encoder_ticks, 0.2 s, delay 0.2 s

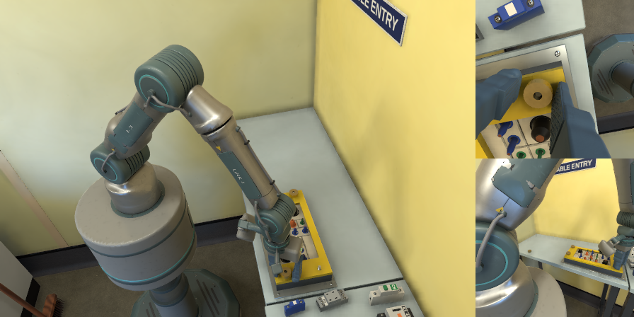R joints 57 36 114 1 29 -99, 299 -414 60, 1 0 -100, -65 76 0, 38. Torso joints 234. Base. Camera 40 -889 973, 27 69 -67, 89 -45 -11
2699,2457,3349,2057,2384,924,38,234,0,0,2048

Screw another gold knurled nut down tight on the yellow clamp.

2712,2467,3329,2049,2394,353,38,234,0,0,2048
